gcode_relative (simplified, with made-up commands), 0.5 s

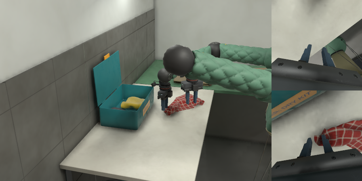R 757 22 54, 0 0 -100, 0 -100 0, 32. L 564 103 162, 0 -1 -100, -70 -71 1, 34. Base. Camera 91 1622 855, 44 -82 -37, -88 -47 -3

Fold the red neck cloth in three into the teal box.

T1 G91 G1 X3.7 Y-69.0 Z52.7 A0.0 B-0.1 C-1.4 S34.8
T2 G91 G1 X-1.4 Y-94.9 Z-1.4 A0.5 B0.0 C5.9 S33.8
